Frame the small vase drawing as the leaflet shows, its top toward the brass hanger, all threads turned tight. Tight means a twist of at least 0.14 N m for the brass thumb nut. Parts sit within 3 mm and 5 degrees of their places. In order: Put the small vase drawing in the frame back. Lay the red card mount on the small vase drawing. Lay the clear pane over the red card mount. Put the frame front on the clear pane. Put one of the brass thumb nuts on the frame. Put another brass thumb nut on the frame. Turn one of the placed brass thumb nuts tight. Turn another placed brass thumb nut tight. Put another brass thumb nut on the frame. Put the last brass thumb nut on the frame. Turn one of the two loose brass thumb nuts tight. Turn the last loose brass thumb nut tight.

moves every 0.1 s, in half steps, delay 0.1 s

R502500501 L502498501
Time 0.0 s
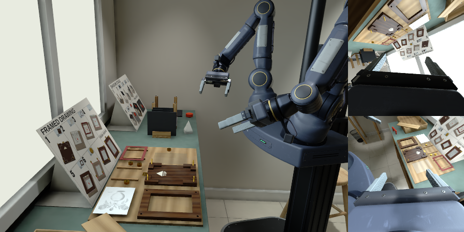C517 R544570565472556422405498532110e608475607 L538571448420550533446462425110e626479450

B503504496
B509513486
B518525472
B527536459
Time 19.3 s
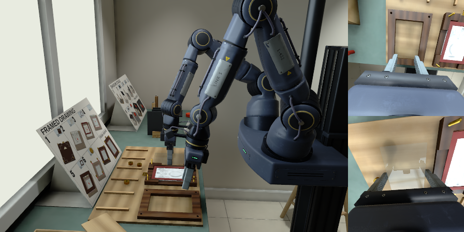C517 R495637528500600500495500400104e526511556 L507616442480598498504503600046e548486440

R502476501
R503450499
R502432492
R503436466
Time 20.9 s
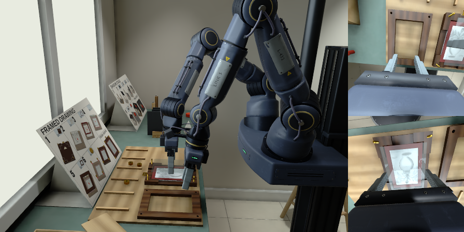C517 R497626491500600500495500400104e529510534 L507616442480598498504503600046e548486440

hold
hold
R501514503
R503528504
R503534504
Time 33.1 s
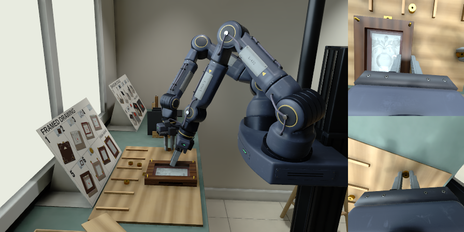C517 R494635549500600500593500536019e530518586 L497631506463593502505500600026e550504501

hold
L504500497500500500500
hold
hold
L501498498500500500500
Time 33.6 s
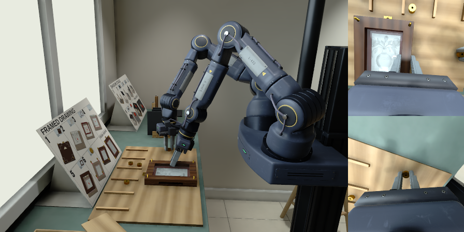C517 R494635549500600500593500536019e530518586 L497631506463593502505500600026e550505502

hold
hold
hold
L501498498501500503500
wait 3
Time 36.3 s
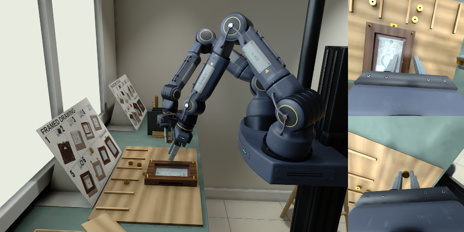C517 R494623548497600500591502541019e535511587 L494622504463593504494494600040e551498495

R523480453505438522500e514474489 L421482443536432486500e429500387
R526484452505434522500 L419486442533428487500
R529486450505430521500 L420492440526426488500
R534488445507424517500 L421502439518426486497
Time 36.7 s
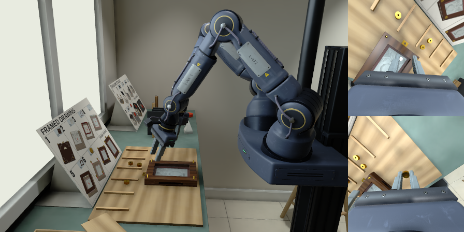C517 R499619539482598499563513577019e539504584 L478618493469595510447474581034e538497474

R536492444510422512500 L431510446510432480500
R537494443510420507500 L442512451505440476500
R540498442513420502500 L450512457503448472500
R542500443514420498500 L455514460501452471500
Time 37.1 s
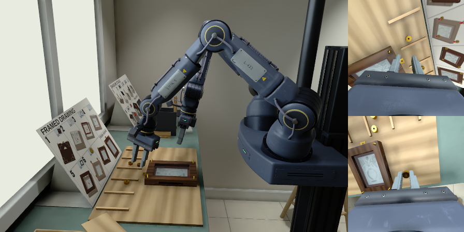C517 R506617527477597493510509599019e539502580 L464620482481598504413481545031e530504472

R540502446515424492500 L462518464500458473500
R540504451515426487500 L472520471498464477500
R539506452514428485500e466536483 L484524483499478484500
R538508454512432484500 L494524495
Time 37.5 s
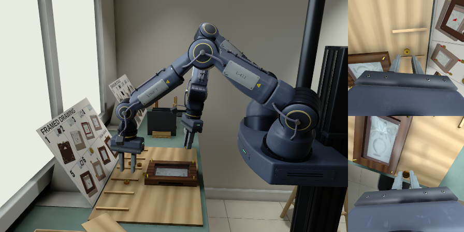C517 R514618516487599494457500590019e535505575 L456624475499600500402499518031e521518472

R536512458512438484500 L501516498
R529514468512448486500 L502504501
R520520478507466490500
R508524493
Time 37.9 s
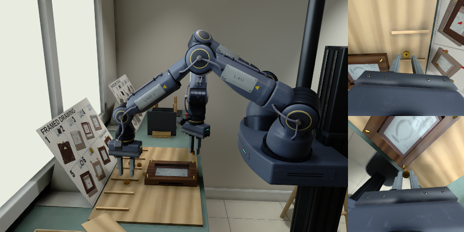C517 R520621508499600499424500565019e528512570 L455627475500600500401500517031e519522472

R503516499500498500500
hold
hold
hold
R500500500
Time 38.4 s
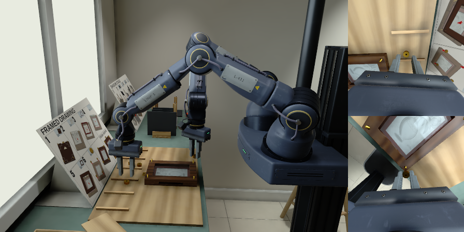C517 R521624508500600500422500563019e526515568 L455627475500600500401500517031e519522472

hold
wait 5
L502500501
hold
hold
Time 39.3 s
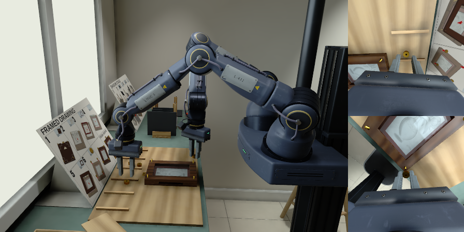C517 R520624508500600500422500563019e525515568 L455628475500600500401500517031e519522472

hold
R500500496 L502506501
R496500489 L502516501
R495500488 L502526501
R495502488500498500500 L502530501
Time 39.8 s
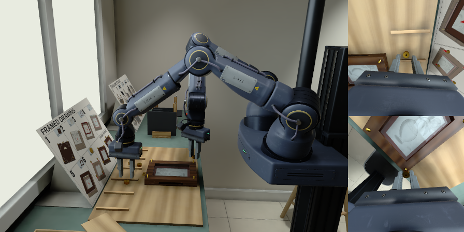C517 R520624507500600500422500563019e525515567 L455630475500600500401500517031e518523472

L502526501
R501504498 L502518501
R502506501 L502510501
R502510501
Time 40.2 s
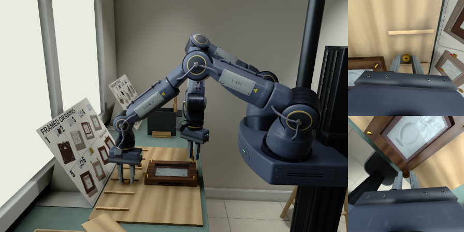C517 R519625506500600500422500562019e524516566 L455635475500600500401500517031e517527472

R501510498
R503510499
hold
R502502501
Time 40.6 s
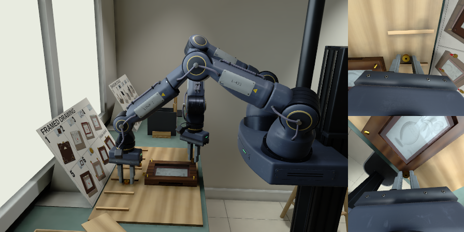C517 R519627506500600500422500562019e523518565 L455635475500600500401500517031e517527472

hold
L503498499500498500469
hold
L502498501500500500500
hold
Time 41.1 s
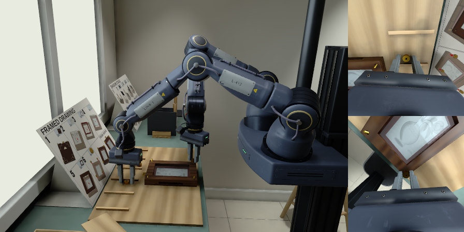C517 R519628506500600500422500562019e523518565 L455635475500600500401500516031e517527472

hold
hold
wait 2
L503486499
L503468499
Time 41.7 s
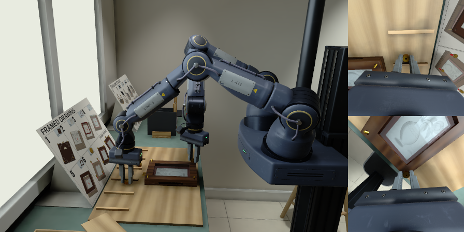C517 R519628506500600500422500562019e523518565 L455635475500600500401500517018e517527473

L503440499499498502500
L507422499501494503500
L526436497503476513500
L546462496506454519500
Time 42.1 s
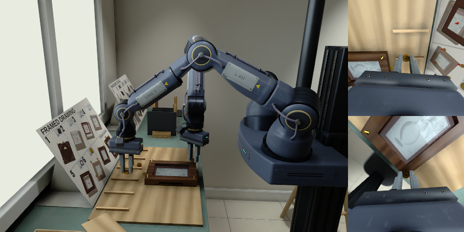C517 R519628506500600500422500562019e523518565 L456623475498600501401498513018e520520472

L567484495505438512500
L575492492504432500500
L571500493502440487500
L561508494498452481500
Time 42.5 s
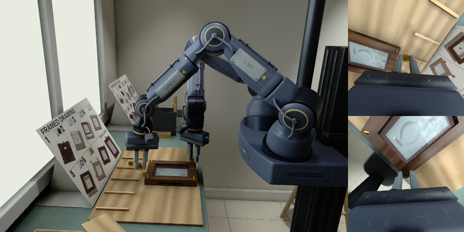C517 R519628506500600500422500562019e523518565 L470620474492600501405492470018e530506475

L538518496499474484500
L516524499499490493500
L503518499
hold
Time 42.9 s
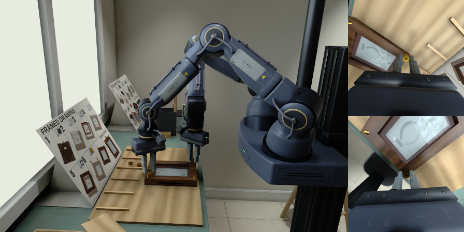C517 R519628506500600500422500562019e523518565 L476624473500600500411500454018e530508479

hold
hold
hold
L500498504
L497500510
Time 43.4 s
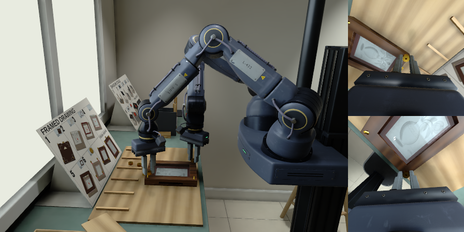C517 R519628506500600500422500562019e523518565 L476624473500600500411500454018e530508479

L495500515
L496502513
L498502508
L501504503
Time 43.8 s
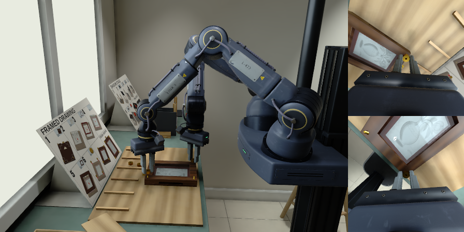C517 R519628506500600500422500562019e523518565 L475625476500600500411500454018e529509480

L502506501
L501508498
L501508498
L502508501
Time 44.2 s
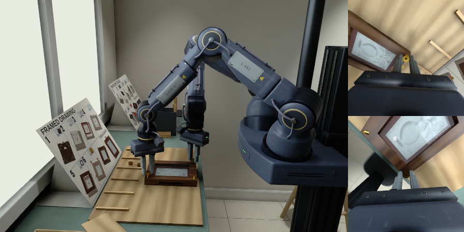C517 R519628506500600500422500562019e523518565 L475626476500600500411500454018e529510481

L502506501
hold
L503500499
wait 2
R503500499500528500500 L503500499500526500500
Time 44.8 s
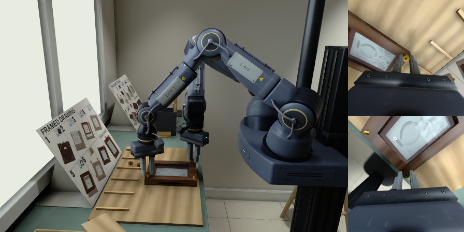C517 R519628506500600500422500562019e523518565 L475627476500600500411500454018e528511481

R503500499500558500500 L503500499500556500500
R503500499500586500500 L503500499500586500500
R502500501500604500500e506486483 L503500499500606500500
R502500501500614500500 L503500499501614498500
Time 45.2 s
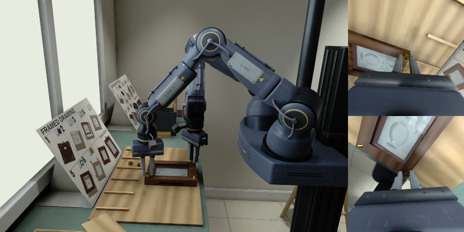C517 R519628506500600500449500586019e524516563 L475627476500600500401500488018e527510477

R502500501500618500500 L503500499501618498500
R502500501500616500500 L503500499500614500500
R502500501500616500500 L503500499500614500500
R502500501500616500500 L503500499500616500500
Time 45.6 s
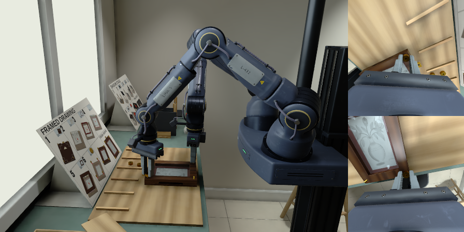C517 R519628506500600500528500596019e526511558 L475628476500600500424500565018e525509468

R502500501500616500500e511482472 L503500499500618500500
R503500499500616500500 L503500499500616500500
R503500499500618500500 L503500499500616500500
R503500499500618500500 L503500499500616500500
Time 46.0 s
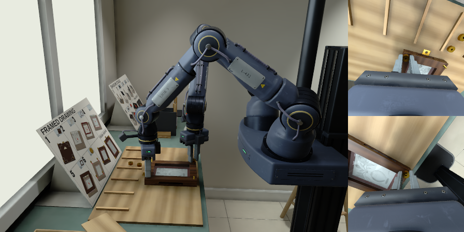C517 R519628506500600500590500544019e529506552 L475628476500600500497500600018e523509459

R503500499500616500500 L503500499500616500500
R503500499500616500500 L503500499500616500500
R503500499500616500500 L503500499500616500500
R503500499500616500500 L503500499500616500500
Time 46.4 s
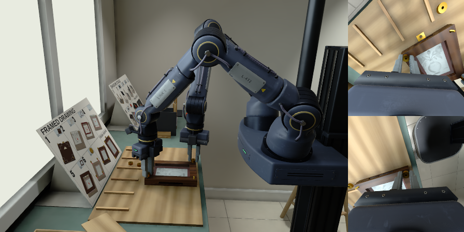C517 R519628506500600500593500462019e533502544 L475628476500600500572500569018e522511450

R503500499500618500500 L503500499500618500500
R503500499500616500500 L503500499500616500500
R503500499500618500500 L502500501500618500500
R502500501500616500500 L502500501500618500500
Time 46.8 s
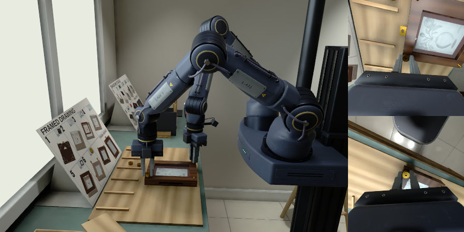C517 R519628506500600500534500406019e538498535 L475628476500600500600500494018e520514442

R502500501500614500500 L502500501500614500500
R502500501500616500500 L502500501500614500500
R502500501500616500500e516500468 L502500501500616500500
R500500500500616500500 L502500501500616500500
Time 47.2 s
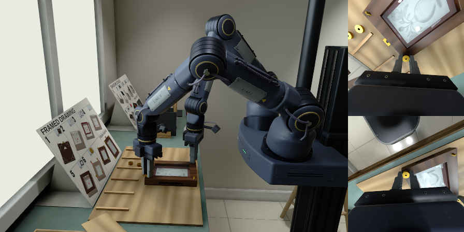C517 R519628506500600500453500412019e543497526 L474628476500600500562500422018e519519436

R500500500499612502500 L502500501500612500500
R500500500499598502500 L502500501500598500500
R500500500500572500500 L502500501500574500500
R502500501500540500500 L502500501500544500500
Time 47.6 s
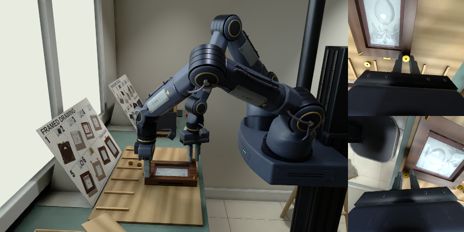C517 R519628506500600500404500471019e547497519 L474628476500600500489500401018e519523430

hold
R502500501500502500500
hold
R502500501499500502510 L502500501500500500510
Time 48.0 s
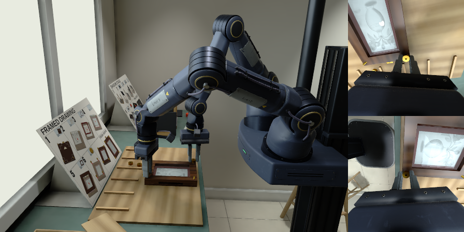C517 R519628506500600500401500489019e548497517 L474628476500600500470500405018e518524429

R502500501499500502507 L502500501500500500507
hold
hold
hold
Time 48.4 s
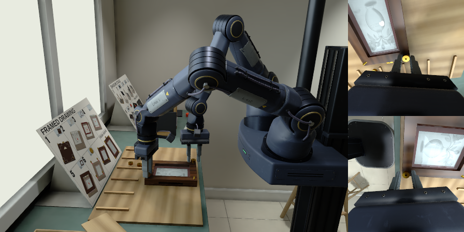C517 R519628506500600500401500489029e548497517 L474628476500600500469500405025e518524429

hold
R502498501500492500500 L502498501500492500500
R502498501500452500500 L502498501500454500500
R502500501500412500500 L501498503500412500500
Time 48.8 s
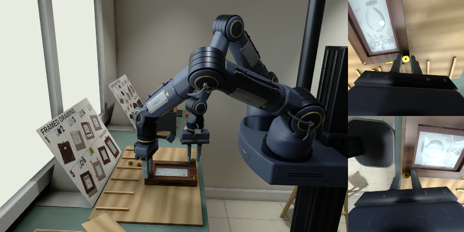C517 R519628506500600500401500484026e548497518 L475628476501600500474500403025e518524429

R502500501500388500500 L501498503499388502500
R502500501500386500500 L502498501499386502500
R502498501500386500500 L503498499500384500500
R502498501500384500500e473506545 L502498501500382500500
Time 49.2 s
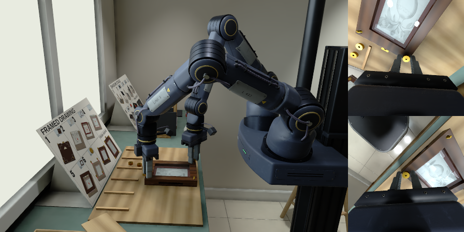C517 R519628506500600500441500419026e544497524 L474628476500600500550500413025e519520434

R502498501500384500500 L502498501500384500500
R502500501500386500500 L504498502500384500500
R502500501500386500500 L503498499500384500500
R502500501500384500500 L502498501500384500500
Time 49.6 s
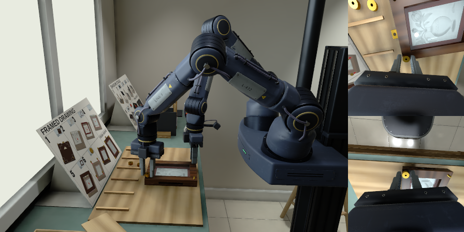C517 R519628505500600500521500402026e539498533 L475628476500600500598500480025e520515441

R500498500500386500500 L502498501500386500500
R502498501500386500500 L502498501500386500500
R502498501500386500500 L502498501500384500500
R502500501500388500500 L502498501501386498500
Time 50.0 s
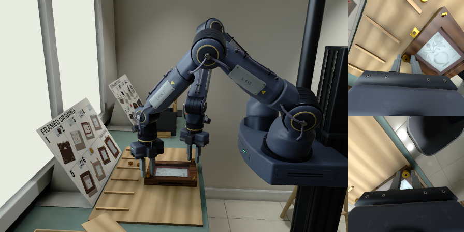C517 R519628506500600500587500450026e534501541 L474628476500600500581500559025e521512448

R502500501500386500500 L502498501500386500500
R502500501500386500500 L502500501500386500500
R502500501500386500500 L504500500500386500500
R503500499500384500500 L503498499500384500500
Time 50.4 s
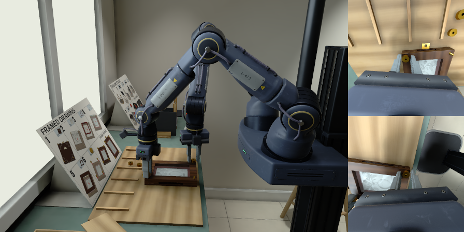C517 R519628506500600500595500530026e530505549 L475628476500600500511500599025e523510457

R503498499500386500500 L502498501500386500500
R502498501500384500500e483528539 L502498501500384500500
R502500501500386500500 L502498501500386500500
R502500501500384500500 L503498499500386500500
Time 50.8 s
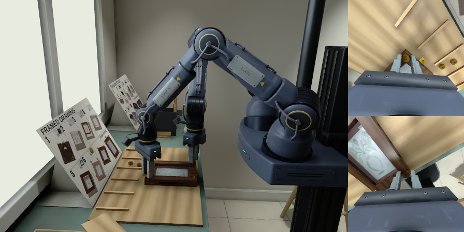C517 R519628506500600501543499591026e527510556 L475628476500600500434500575025e525509465

R502500501500384500500 L503500499500386500500
R502500501500384500500 L503500499500384500500
R503500499498386499500 L500498500500386500500
R503498499498390499500 L502498501500392500500
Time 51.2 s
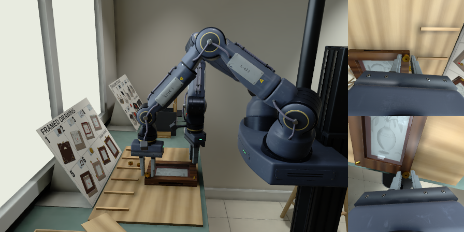C517 R519628506500600501461500592026e524515562 L475628476500600500400500502025e527510475

R500498500500422500500 L502498501500422500500
R502500501500458500500 L503500499500458500500
R503500499500482500500 L501500498500484500500
L503498499500494500500
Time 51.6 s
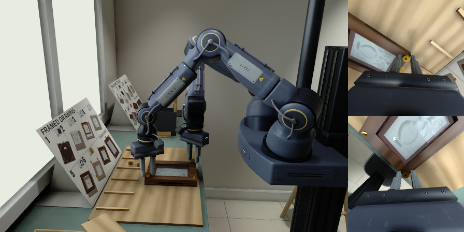C517 R519628506500600500423500563026e523518565 L475628476500600500411500455025e528512481

hold
R501498498499502502474 L503498499500502500475
hold
R502498501500500500500
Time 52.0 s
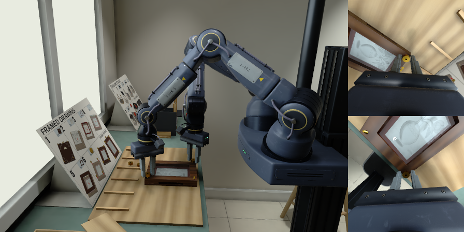C517 R519628506500600500422500563026e523518565 L475628476500600500411500454025e528512481

R502500501
hold
hold
R502500501500504500500 L502500501500504500500
R502500501500528500500 L502500501500526500500
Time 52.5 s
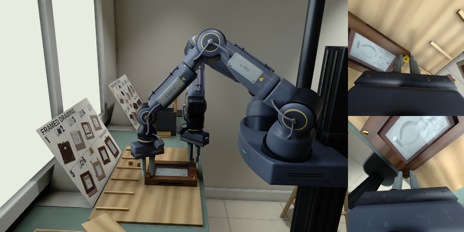C517 R519628506500600500422500563019e523518565 L475628476500600500411500454018e528512481

R502500501500556500500e500496496 L502500501500554500500
R503500499500586500500 L502500501500586500500
R503500499500604500500 L502500501500604500500
R503500499500614500500 L502500501502614501500
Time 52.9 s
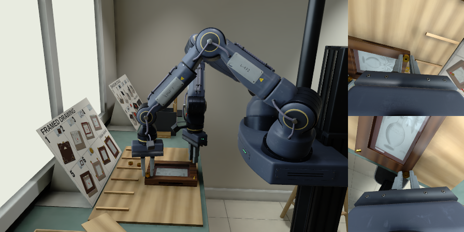C517 R519628506500600500458500591019e524517563 L475628476500600499400500498018e527511477

R503500499500614500500 L502500501502616501500
R503500499500616500500 L502500501500616500500
R503500499500618500500 L502500501500616500500
R503500499500616500500 L502500501501616498500
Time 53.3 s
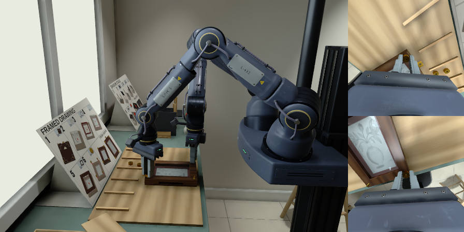C517 R519628506500600500539500592019e526512558 L475628476500600499431500573018e525509469

R503500499500614500500e512482477 L502500501501614498500
R503500499500616500500 L502500501502616501500
R503500499500616500500 L502500501502616501500
R503500499500614500500 L502500501500614500500
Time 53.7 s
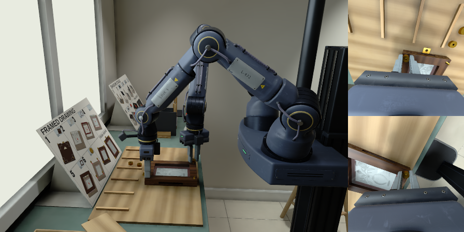C517 R519628506500600500594500534019e529507552 L475628476500600500508500600018e523510459

R501500498500616500500 L502500501500616500500
R501500498499616502500 L502500501500616500500
R501500498499616502500 L502500501500614500500
R501500498500614500500 L502500501500614500500
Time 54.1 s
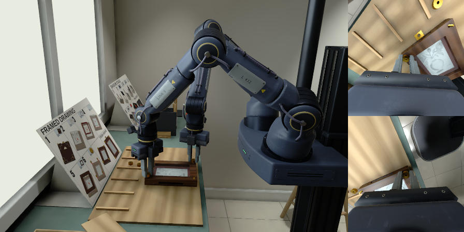C517 R519628506500600500588500452019e533502544 L475628476500600500580500561018e522511451

R501500498500614500500 L502500501500614500500
R500500500499616502500 L503500499500616500500
R500500500499618502500 L503500499500618500500
R500500500500616500500 L503500499500616500500
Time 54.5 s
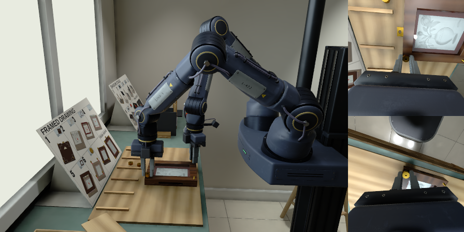C517 R519628506500600500525500403019e537499536 L475628476500600500599500483018e520514443

R500500500500618500500 L502500501500618500500
R500500500500616500500e518496464 L502500501500616500500
R500500500502614501500 L502500501500614500500
R500500500502616501500 L502500501500618500500
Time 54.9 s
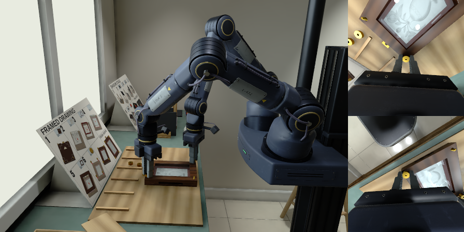C517 R519628506500600500444500417019e542498528 L475628476500600500554500416018e519518436

R502500501502614501500 L502500501500614500500
R502498501499596502500 L502500501500596500500
R502498501500572500500 L502500501500574500500
R502498501500540500500 L502500501500542500500
